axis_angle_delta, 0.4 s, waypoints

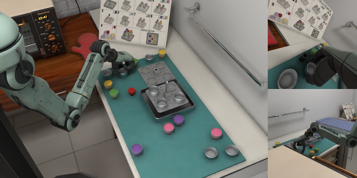R 415 470 836, 0 0 -100, 82 57 0, 41, tips 20 25 149, 31 85 150, 8 86 150, -13 48 79. Camera 385 -657 1866, 5 69 -72, 99 -13 -6

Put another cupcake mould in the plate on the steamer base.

position: 4.2 -3.4 2.9; rotation: 0.00 -0.05 -1.00 0.8; gripper: 2.4; thumb: 0.1 2.0 -0.4; index: -0.1 -0.9 -0.2; middle: -0.1 -1.0 -0.3; ring: 0.0 0.0 -0.5
